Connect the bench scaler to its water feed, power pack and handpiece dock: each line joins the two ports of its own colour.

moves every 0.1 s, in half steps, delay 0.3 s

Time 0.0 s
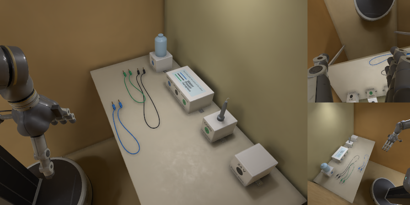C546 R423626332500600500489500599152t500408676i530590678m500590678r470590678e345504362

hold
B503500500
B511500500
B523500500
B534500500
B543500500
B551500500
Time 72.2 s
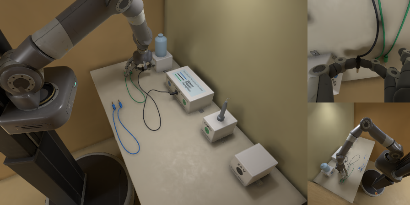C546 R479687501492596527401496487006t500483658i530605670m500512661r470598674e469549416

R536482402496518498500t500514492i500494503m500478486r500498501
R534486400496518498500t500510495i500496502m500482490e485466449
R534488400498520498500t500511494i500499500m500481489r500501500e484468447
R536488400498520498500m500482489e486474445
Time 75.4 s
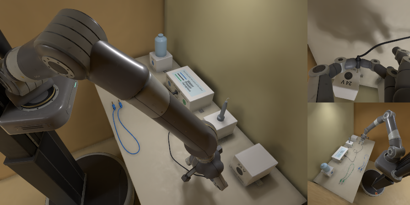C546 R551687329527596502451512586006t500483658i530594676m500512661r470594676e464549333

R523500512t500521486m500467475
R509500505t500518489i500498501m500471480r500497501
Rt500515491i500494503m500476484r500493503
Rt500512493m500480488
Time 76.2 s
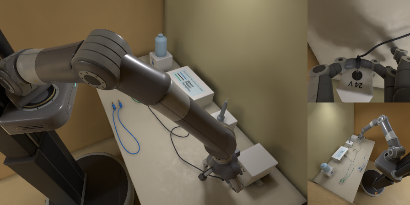C546 R566692330528596498458514590006t500483658i530590678m500512661r470589678e473559339

R513502507500500498500
R513500509500500498500t500511494i500502500r500502499
R515500506
R515500504
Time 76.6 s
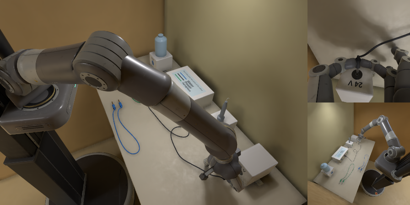C546 R567692331529596499458514590006t500483658i530592677m500512661r470592677e474560339

R513500507m500482489r500501500
R511500507
R509500505
R511500505t500512493i500500499m500480488
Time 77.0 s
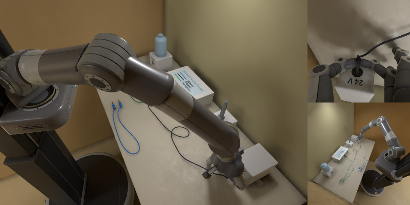C546 R571693332530595499458514590006t500482658i530595677m500512661r470594676e475562340

R513498509t500514491m500477485
R517498512t500516490m500474482
R524500514t500519488m500471479
R523500512t500521486m500468476
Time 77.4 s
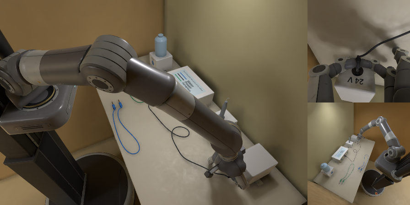C546 R572693333530595499459514590006t500483658i530594677m500512661r470595676e476563341

R530498515m500467474
R530498517t500521486
R526498515
R513498511
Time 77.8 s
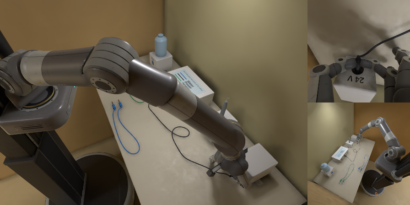C546 R574693334529596499459514590006t500483658i530594676m500512661r470594676e477565342

R511498509
hold
R513498509
R515498510
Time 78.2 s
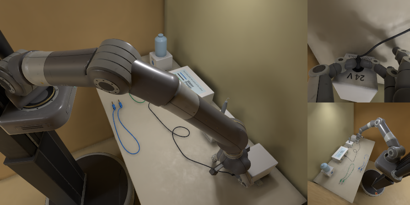C546 R576693335530595499459514590006t500483658i530594676m500512660r470594676e478567343

R517498510
R517498512
R513498511
R507498507
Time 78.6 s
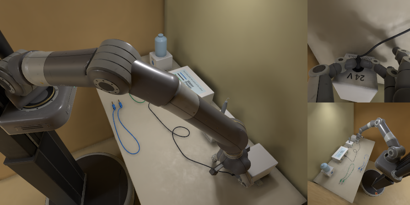C546 R576693335530596499459514590006t500483657i530594676m500512660r470594676e478567343

R500498504
R496498500
R494498501
hold
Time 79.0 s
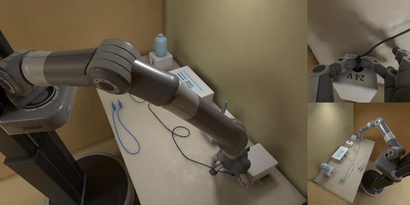C546 R576693335530595499459514590006t500483658i530594676m500512661r470594676e478566343

hold
R498500500t500515491m500476485
R500500500t500504498m500494497
Rt500499500m500501500
R498500502t500497500m500502500
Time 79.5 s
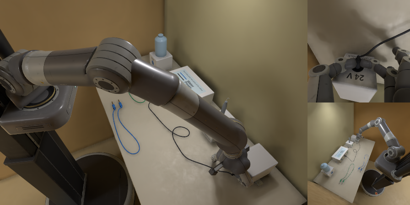C546 R576693335530595499458514590006t500483658i530594676m500512661r470594676e477566342

Rt500496500m500503500
Rt500495500i500504498m500506500r500504498
Rt500492499i500517491m500509499r500516492
Ri500520489m500507499r500520489
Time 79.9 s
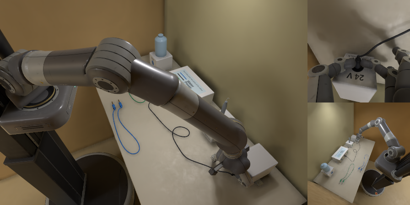C546 R576692335530595499458514590010t500480658i530594676m500514661r470594676e477566342

Rt500498500i500516490r500519488
Rt500501500i500513491m500501500r500513490
R492490497i500510492r500510492
R479480494i500508494r500507494
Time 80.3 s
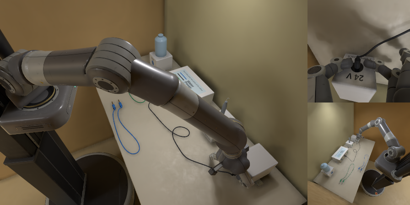C546 R576693335530595499458514590025t500473657i530611667m500522660r470611668e477566342

R458466498498498498500i500505496
R436458507496496496500r500502498
R424460526493492493500
R421470549489488489500
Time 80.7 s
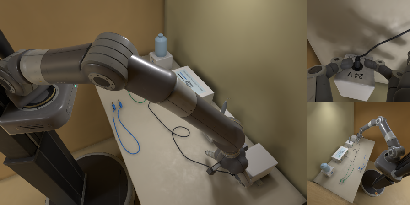C546 R573690335530595499458515590025t500475657i530623658m500523660r470623658e476563342

R425478568486484485500
R428484580488482485500
R432490584492482485500
R436492583496480484500
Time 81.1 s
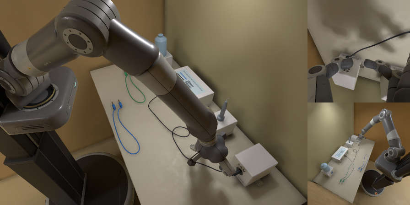C546 R555681344540592494452526584024t500475657i530625657m500523660r470624657e467539353

R441494585499480486500e487472582
R441494587501478488500
R443496589503478488500
R445498590505476489500
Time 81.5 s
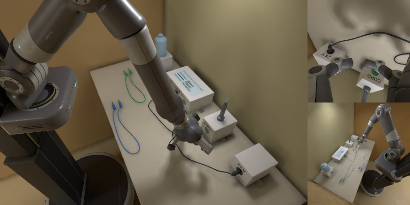C546 R542679360550587497445534576024t500475657i530625657m500523660r470624657e465531372

R447498592507476491500
R447498590508476495500
R447498590510474497500
R447496592510474497500
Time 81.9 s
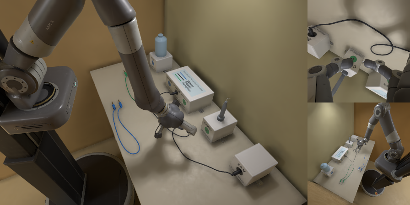C546 R528678383558581510435538566024t500475657i530625657m500523660r470624657e461527385

R449498592510474501500e492494505
R450500594508474503500e494496505
R449498592509474505500
R449498592509474507500
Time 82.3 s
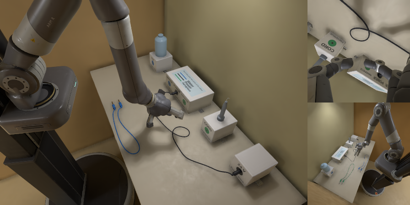C546 R516677404555579526424535554024t500475657i530625657m500523660r470624657e459525388

R452498594507474507500
R452500594505476510500
R452500594503476512500
R451498592501476514500
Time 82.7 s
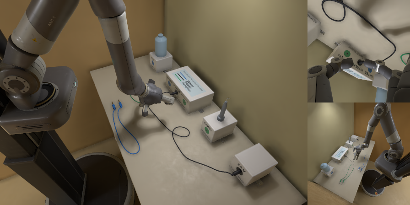C546 R506677422547579539414530542024t500475657i530625657m500523660r470624657e458524391

R451498592499476514500
R452500594499476514500
R452500596498478514500
R452500594494480515500e507508509
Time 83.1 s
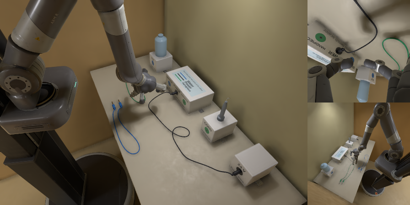C546 R494677446530583547405520524024t500475657i530625657m500523660r470624657e455523397

R452500594492480515500e516516502
R452500594490480515500e529526493
R454500593487480513500
R454500593487480511500
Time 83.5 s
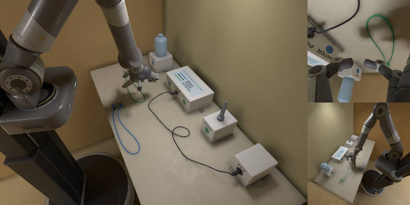C546 R484677464515587548401512510024t500475657i530625657m500523660r470624657e456524400

R452502594485482512500
R452504594481484510500
R452504594483486508500
R452504594487490507500
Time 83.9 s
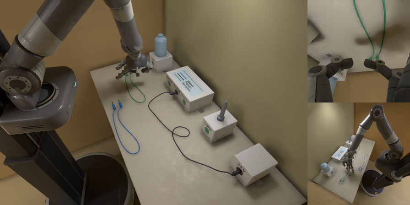C546 R473677485500592540400503494024t500475657i530625657m500523660r470624657e462531401

R457504585492494505500
R463506572
R472508555
R482508538
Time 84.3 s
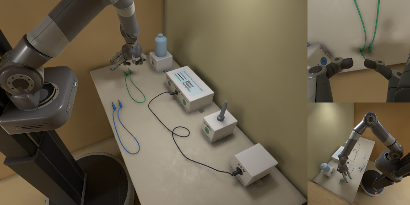C546 R461678508491596528401495484024t500475657i530625657m500523660r470624657e465543417

R490506519
hold
hold
hold
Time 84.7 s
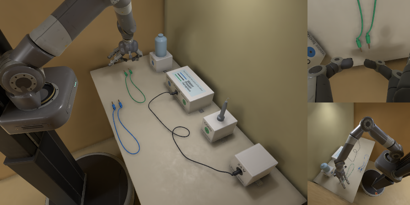C546 R457680517491596527401495484024t500475657i530625657m500523660r470624657e463546424

R500500500
R500506500500496500500
R502524500500486500500
R504544500500478500500
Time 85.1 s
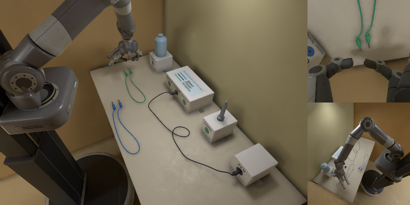C546 R457680517491596528401495484024t500475657i530625657m500523660r470624657e463547425

R506564499500470502500
R504570500500466502500
R502558498502468500500
R500542500502476500500
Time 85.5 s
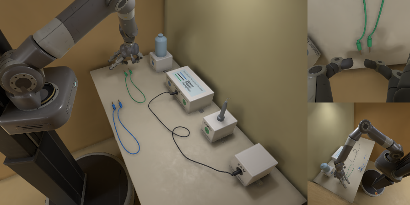C546 R457687517487596526404495472024t500475657i530625657m500523660r470624657e466552425

R500528498
R502520500
R504514502
R509510505
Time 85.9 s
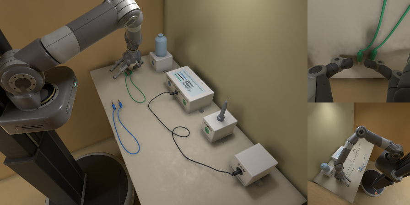C546 R457699517481595523412494452024t500475657i530625657m500523660r470624657e472567426

R515506508
R519506510
R517506508
R515506508
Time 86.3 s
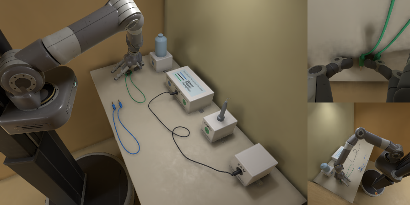C546 R459702517481595523412494453024t500475657i530625657m500523660r470624657e473570427

R511506507
R506506503
R504504500t500500501
hold
